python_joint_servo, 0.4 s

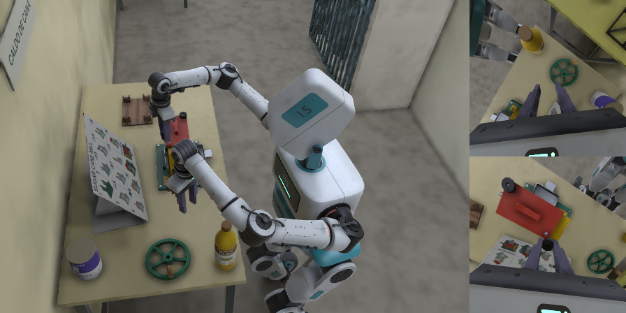R joints 125 56 -106 79 -74 107 -169, 478 -398 1055, 0 0 -100, -20 98 0, 27. L joints 111 -3 -78 57 -78 110 -172, 479 -36 1077, 0 0 -100, 83 55 0, 39. Torso joints 293. Base. Camera 646 814 2251, -24 -63 -73, -95 32 4
right.servo_j([2.177, 0.985, -1.843, 1.378, -1.290, 1.868, -2.951])
right.gripper.move(0.027)
left.servo_j([1.931, -0.045, -1.367, 0.996, -1.355, 1.913, -3.010])
left.gripper.move(0.039)
torso.move(0.293)
base.move(0.000, 0.000, 0.000)

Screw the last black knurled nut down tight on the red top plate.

right.servo_j([2.174, 1.047, -1.845, 1.441, -1.305, 1.859, -2.948])
right.gripper.move(0.024)
